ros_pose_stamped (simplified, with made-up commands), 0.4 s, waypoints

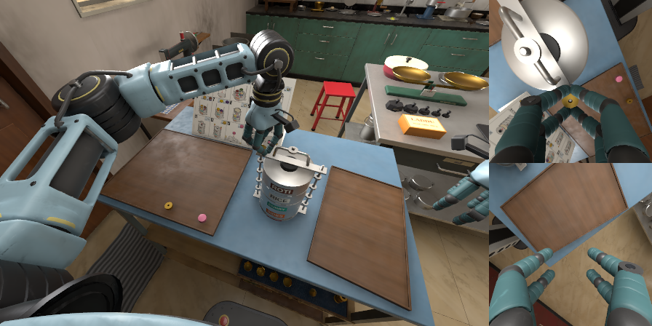R 439 -352 232, 0 0 -100, 74 -67 0, 48, tips 19 -32 131, 19 32 131, -19 33 131, -19 -32 131. L 494 76 238, 0 0 -100, -80 60 0, 0, tips 19 7 130, 19 -7 131, -19 -6 130, -19 7 131. Base. Head 16 48. Camera 129 20 582, 64 18 -75, 27 -96 0
right_pose: {position: {x: 0.4390, y: -0.3516, z: 0.2317}, orientation: {x: -0.915, y: -0.404, z: 0.000, w: 0.001}}
right_gripper: {position: 0.0484}
right_thumb: {thumb_x: 0.0186, thumb_y: -0.0324, thumb_z: 0.1305}
right_index: {index_x: 0.0186, index_y: 0.0322, index_z: 0.1308}
right_middle: {middle_x: -0.0186, middle_y: 0.0326, middle_z: 0.1310}
right_ring: {ring_x: -0.0186, ring_y: -0.0324, ring_z: 0.1309}
left_pose: {position: {x: 0.4942, y: 0.0761, z: 0.2384}, orientation: {x: -0.445, y: 0.896, z: 0.003, w: 0.000}}
left_gripper: {position: 0.0000}
left_thumb: {thumb_x: 0.0189, thumb_y: 0.0069, thumb_z: 0.1301}
left_index: {index_x: 0.0186, index_y: -0.0073, index_z: 0.1310}
left_middle: {middle_x: -0.0186, middle_y: -0.0065, middle_z: 0.1304}
left_ring: {ring_x: -0.0186, ring_y: 0.0073, ring_z: 0.1310}
base: {forward: 0.0000, left: 0.0000, turn_left: 0.000}
head: {pan: 0.276, tilt: 0.839}

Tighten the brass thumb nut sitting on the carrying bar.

right_pose: {position: {x: 0.4392, y: -0.3518, z: 0.2317}, orientation: {x: -0.915, y: -0.405, z: 0.000, w: -0.002}}
right_gripper: {position: 0.0488}
right_thumb: {thumb_x: 0.0185, thumb_y: -0.0326, thumb_z: 0.1306}
right_index: {index_x: 0.0186, index_y: 0.0324, index_z: 0.1308}
right_middle: {middle_x: -0.0186, middle_y: 0.0332, middle_z: 0.1310}
right_ring: {ring_x: -0.0186, ring_y: -0.0327, ring_z: 0.1308}
left_pose: {position: {x: 0.4941, y: 0.0763, z: 0.2456}, orientation: {x: -0.831, y: 0.557, z: 0.001, w: 0.003}}
left_gripper: {position: 0.0140}
left_thumb: {thumb_x: 0.0189, thumb_y: 0.0144, thumb_z: 0.1314}
left_index: {index_x: 0.0186, index_y: -0.0154, index_z: 0.1315}
left_middle: {middle_x: -0.0186, middle_y: -0.0142, middle_z: 0.1316}
left_ring: {ring_x: -0.0186, ring_y: 0.0141, ring_z: 0.1314}
base: {forward: 0.0001, left: -0.0009, turn_left: 0.001}
